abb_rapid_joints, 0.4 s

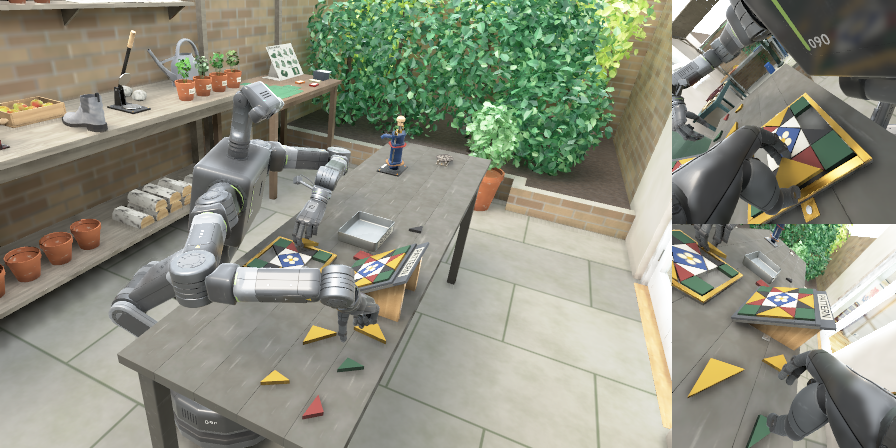R joints 112 82 -96 82 123 -78 -61, 462 -466 87, 0 0 -100, 50 87 0, 49, tips 15 15 125, 24 79 126, 6 79 125, -10 40 66, -21 39 59. L joints 89 34 -79 130 98 -58 -16, 272 -24 49, -4 -10 -99, 33 94 -10, 37, tips 15 -19 125, 24 -71 125, 7 -71 125, -10 -43 56, -22 -42 51. Torso joints 182. Base. Camera 452 -1288 823, -5 87 -48, 99 10 7
T_ROB_R: MoveAbsJ [112.1,82.0,-95.6,82.5,122.7,-78.3,-61.1], vmax, fine, tool0;
T_ROB_R: g_MoveTo 49.3;
T_ROB_R: Set_thumb [14.7,15.0,124.7];
T_ROB_R: Set_index [23.6,79.3,125.7];
T_ROB_R: Set_middle [5.8,79.3,125.5];
T_ROB_R: Set_ring [-9.8,40.1,66.1];
T_ROB_R: Set_little [-21.1,39.4,59.2];
T_ROB_L: MoveAbsJ [88.9,33.8,-79.4,130.4,97.6,-57.5,-16.2], vmax, fine, tool0;
T_ROB_L: g_MoveTo 36.6;
T_ROB_L: Set_thumb [15.5,-19.3,124.7];
T_ROB_L: Set_index [24.1,-71.1,125.2];
T_ROB_L: Set_middle [6.5,-70.7,125.3];
T_ROB_L: Set_ring [-10.0,-42.6,56.0];
T_ROB_L: Set_little [-21.9,-42.2,50.9];
Set_torso [182.5];
Set_base [0.0,0.0,0.0];

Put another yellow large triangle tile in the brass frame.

T_ROB_R: MoveAbsJ [110.9,91.7,-94.6,88.1,113.4,-68.3,-42.2], vmax, fine, tool0;
T_ROB_R: g_MoveTo 41.4;
T_ROB_R: Set_thumb [14.8,20.6,124.5];
T_ROB_R: Set_index [23.5,75.2,125.7];
T_ROB_R: Set_middle [5.8,75.4,125.2];
T_ROB_R: Set_ring [-9.9,40.0,66.1];
T_ROB_R: Set_little [-20.9,39.5,59.3];
T_ROB_L: MoveAbsJ [87.6,33.5,-80.2,130.4,95.3,-56.1,-15.5], vmax, fine, tool0;
T_ROB_L: g_MoveTo 22.0;
T_ROB_L: Set_thumb [16.6,-34.5,122.1];
T_ROB_L: Set_index [22.9,-64.1,123.5];
T_ROB_L: Set_middle [6.5,-63.2,122.3];
T_ROB_L: Set_ring [-10.5,-42.1,56.6];
T_ROB_L: Set_little [-21.4,-41.8,51.1];
Set_base [-0.1,-0.1,0.0];
